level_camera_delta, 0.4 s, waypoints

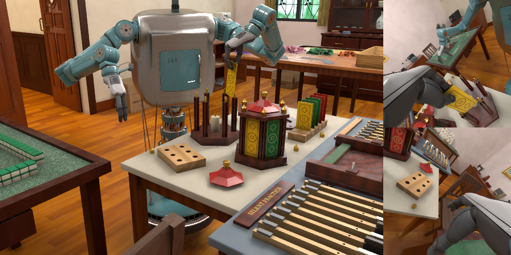R -261 394 1236, 0 100 0, 35 0 -94, 96, tips 15 -12 123, 21 106 124, 4 106 125. L 154 253 1385, -10 99 4, 90 7 43, 0, tips 16 -38 124, 22 -51 126, 4 -52 126. Base. Camera 544, 0 34 94, 100 1 0

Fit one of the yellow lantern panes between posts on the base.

R500500500 L495509507494500496500t501492498i499505497m500503499 B500500500
